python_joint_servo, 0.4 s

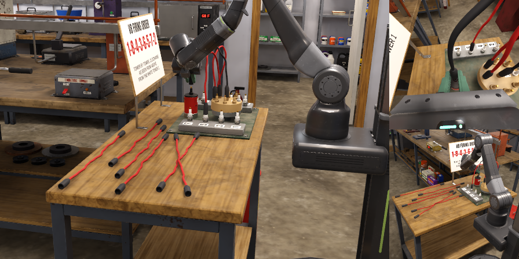R joints 6 47 85 -56 59 121, 601 -254 172, -2 -71 -70, -100 3 -1, 16. Torso joints 498. Base. Camera 190 1677 576, 19 -93 -30, -98 -20 2
arm.servo_j([0.106, 0.821, 1.486, -0.977, 1.032, 2.116])
arm.gripper.move(0.016)
torso.move(0.498)
base.move(0.000, 0.000, 0.000)

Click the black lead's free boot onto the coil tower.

arm.servo_j([0.106, 0.846, 1.491, -0.993, 1.023, 2.140])
arm.gripper.move(0.000)
